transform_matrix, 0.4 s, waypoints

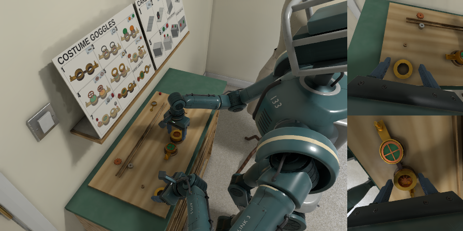R 463 -48 51, -1 -1 -100, 99 -17 -1, 67. L 410 243 62, 64 -9 -76, -14 -99 0, 75. Base. Camera 196 625 911, 27 -65 -71, -92 -39 0
right matrix: 0.167 0.986 -0.008 0.463 0.986 -0.167 -0.010 -0.048 -0.011 -0.006 -1.000 0.051; gripper: 0.067
left matrix: 0.752 -0.137 0.645 0.410 -0.105 -0.991 -0.088 0.243 0.650 -0.002 -0.760 0.062; gripper: 0.075
base: 0.000 0.000 0.000

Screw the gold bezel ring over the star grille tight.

right matrix: 0.132 0.991 -0.010 0.463 0.991 -0.132 -0.007 -0.049 -0.008 -0.009 -1.000 0.070
left matrix: 0.752 -0.138 0.644 0.410 -0.108 -0.990 -0.086 0.243 0.650 -0.004 -0.760 0.062
